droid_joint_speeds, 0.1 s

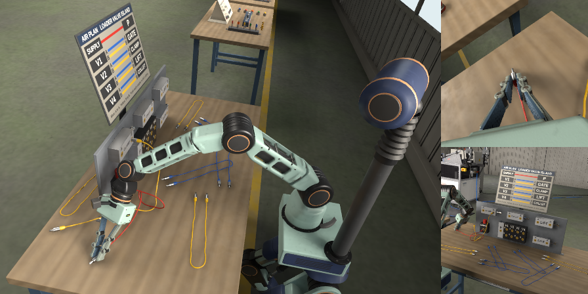R joints -18 48 -9 78 53 45 -91, 672 277 24, 22 53 -82, 93 -38 1, 12. Torso joints 298. Base. Camera 290 886 955, 6 -81 -59, -98 -15 11

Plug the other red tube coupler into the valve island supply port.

[-0.21, -0.32, -0.30, 0.08, -0.02, 0.21, 0.30, 1.00, -0.004, 0.000, 0.000, 0.00]
